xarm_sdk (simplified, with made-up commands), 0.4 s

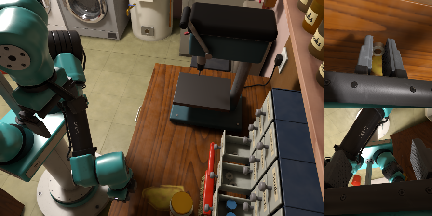R 498 -183 467, 0 0 -100, 0 -100 0, 94. L 608 -173 62, 6 1 -100, -19 98 0, 18. Camera 843 -404 907, -24 57 -78, 92 38 -1
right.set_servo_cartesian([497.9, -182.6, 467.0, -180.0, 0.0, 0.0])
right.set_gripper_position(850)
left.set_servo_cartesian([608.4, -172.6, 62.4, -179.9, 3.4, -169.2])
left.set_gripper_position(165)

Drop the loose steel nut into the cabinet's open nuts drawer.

left.set_servo_cartesian([662.2, -118.8, 128.8, -180.3, 7.9, -168.7])
left.set_gripper_position(0)
